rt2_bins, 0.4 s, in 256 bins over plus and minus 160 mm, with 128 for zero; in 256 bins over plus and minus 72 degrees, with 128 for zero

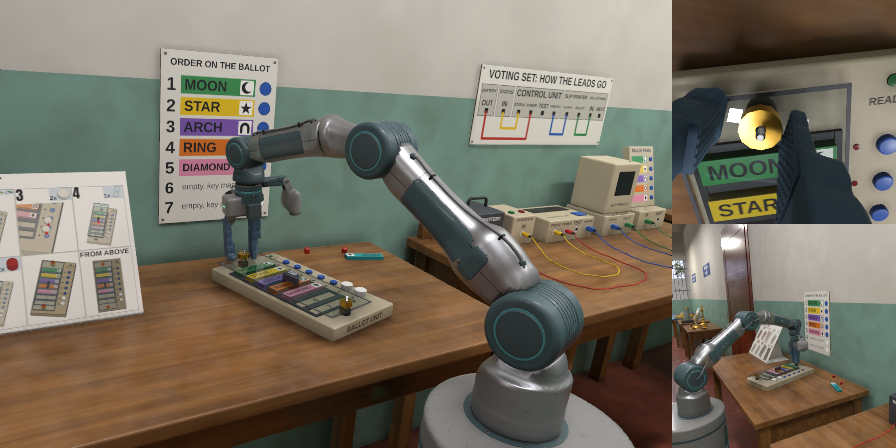R 677 282 67, 0 -8 -100, 4 -100 8, 39. Base. Camera -601 685 551, 86 -42 -28, -41 -91 10

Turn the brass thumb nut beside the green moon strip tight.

0 129 130 127 128 128 139 255 128 128 128
